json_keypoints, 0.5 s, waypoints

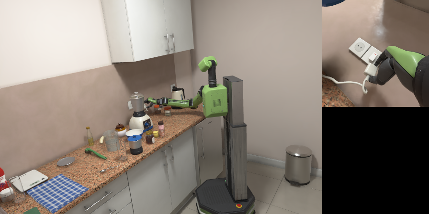R 642 -542 1028, 77 -31 -57, 57 -9 82, 23, tips 14 19 124, 17 68 125, 6 46 63, -10 43 56. Base. Camera 487 1852 1703, 0 -96 -29, -99 4 -11
{"arm": {"points": [550.1, -504.8, 1095.7, 629.8, -539.6, 1010.4, 654.0, -543.4, 1045.2], "thumb": [14.3, 18.9, 124.2], "index": [16.6, 67.5, 125.0], "middle": [6.3, 45.5, 62.8], "ring": [-9.8, 43.4, 55.7]}, "base": [0.0, 0.0, 0.000]}

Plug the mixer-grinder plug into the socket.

{"arm": {"points": [575.6, -442.4, 1108.2, 667.7, -503.5, 1059.3, 681.6, -493.8, 1081.3], "thumb": [19.4, 53.4, 113.9], "index": [20.7, 35.6, 111.3], "ring": [-9.8, 43.5, 55.6]}}
